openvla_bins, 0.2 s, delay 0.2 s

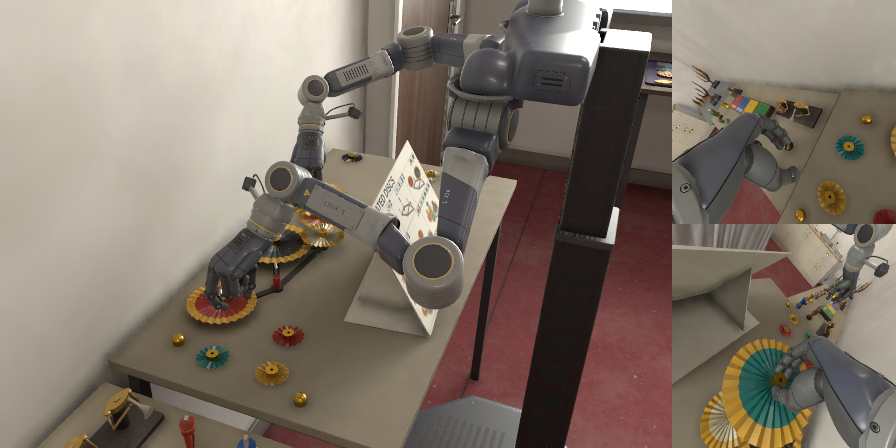R -48 -76 1606, 0 86 50, -7 50 -86, 16, tips 15 30 124, 24 62 126, 6 61 125, -10 43 56, -22 42 51. L -184 132 1224, -1 86 50, 83 -28 49, 34, tips 15 -22 125, 24 -71 125, 7 -71 125, -10 -40 66, -21 -39 60. Base. Camera 1735, 0 -86 -50

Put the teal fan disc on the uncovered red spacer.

128 128 128 128 128 128 4 128 128 128 128 128 128 128 128 128 128 128 128 128 128 128 128 128 128 128 128 128 90 128 128 128 128 128 128 128 128 128 128 128 128 128 128 128 136 165 128
